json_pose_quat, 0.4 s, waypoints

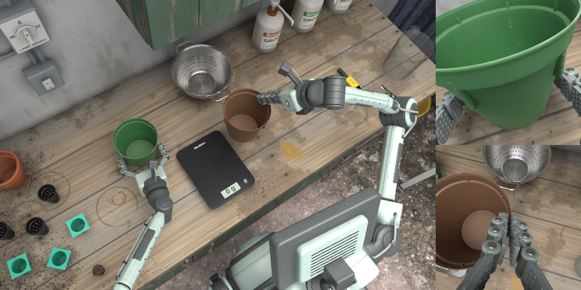R 545 -142 241, 59 16 -79, 11 -99 -12, 3. L 681 199 37, 93 -16 -34, -17 -99 0, 107. Camera 210 298 1116, 30 -27 -92, -55 -83 6
{"right": {"position": [0.545, -0.142, 0.241], "rotation": [0.074, -0.946, -0.031, -0.314], "gripper": 0.003}, "left": {"position": [0.681, 0.199, 0.037], "rotation": [0.048, 0.816, -0.070, 0.572], "gripper": 0.107}}

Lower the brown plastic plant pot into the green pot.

{"right": {"position": [0.613, -0.018, 0.272], "rotation": [0.106, -0.939, -0.103, -0.312], "gripper": 0.000}, "left": {"rotation": [0.048, 0.816, -0.071, 0.572], "gripper": 0.103}}
